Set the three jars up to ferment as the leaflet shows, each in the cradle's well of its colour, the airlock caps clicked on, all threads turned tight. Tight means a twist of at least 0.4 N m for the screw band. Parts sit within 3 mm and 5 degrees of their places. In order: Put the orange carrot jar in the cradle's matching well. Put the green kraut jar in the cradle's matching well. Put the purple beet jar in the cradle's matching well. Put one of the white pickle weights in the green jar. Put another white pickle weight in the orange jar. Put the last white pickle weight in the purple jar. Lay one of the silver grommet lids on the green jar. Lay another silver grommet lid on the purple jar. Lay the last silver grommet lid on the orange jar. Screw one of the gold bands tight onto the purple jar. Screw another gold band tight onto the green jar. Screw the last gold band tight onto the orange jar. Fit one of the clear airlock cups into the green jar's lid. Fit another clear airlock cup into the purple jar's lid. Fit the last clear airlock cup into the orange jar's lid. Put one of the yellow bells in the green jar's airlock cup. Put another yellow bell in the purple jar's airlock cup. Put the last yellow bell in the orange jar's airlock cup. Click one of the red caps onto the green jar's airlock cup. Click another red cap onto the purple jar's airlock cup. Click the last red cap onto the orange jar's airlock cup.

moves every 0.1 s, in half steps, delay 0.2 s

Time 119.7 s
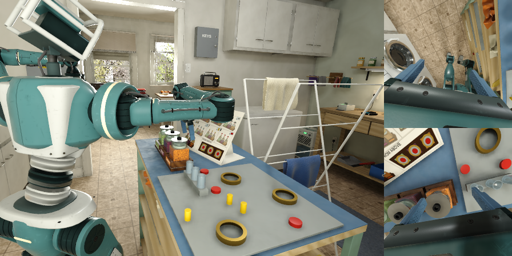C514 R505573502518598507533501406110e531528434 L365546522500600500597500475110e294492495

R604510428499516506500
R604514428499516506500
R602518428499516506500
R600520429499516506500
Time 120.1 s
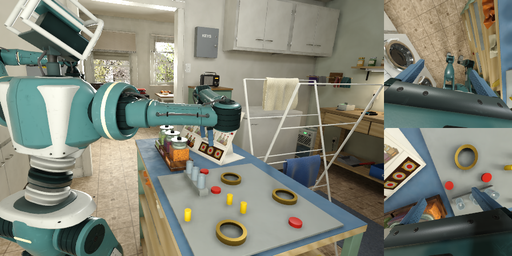C514 R527575487514599504523501403110e532529413 L365546522500600500597500475110e294492495

R600524429498518504500
R600526431498518504500e488508457 Le498500500
R600530431499516506500
R600532433501516506500
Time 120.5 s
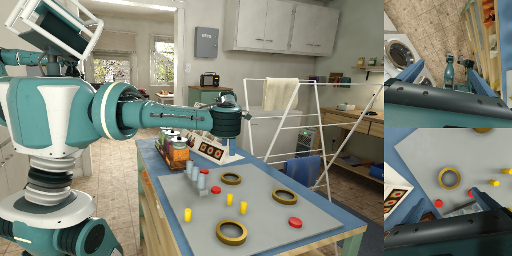C514 R548579473510600501511500401110e529530398 L365546522500600500597500475110e294492495

R598536429498516504500
R596538433500516504500
R596542433500516504500
R593544437500514504500
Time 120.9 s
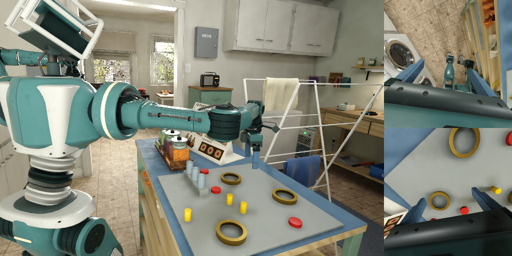C514 R570586458505600500499500400110e527531394 L365546522500600500597500475110e294492496

R585544442500512504500
R572538453500510502500
R557534463500508500500
R540530476
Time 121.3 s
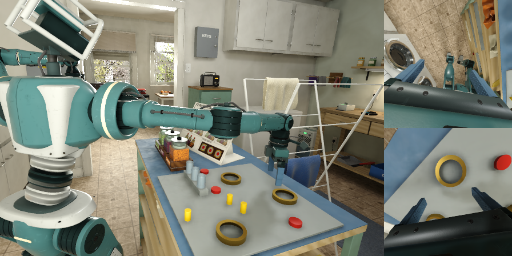C514 R590597444500600500488500401110e529531400 L365546522500600500597500475110e294492496

R523528488
R510520497
R502510500
hold
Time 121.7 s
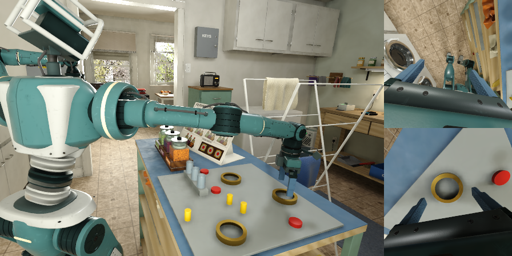C514 R596603441500600500486500401110e531532406 L365546522500600500597500475110e294492496

hold
hold
R500500500500502500500
hold
hold
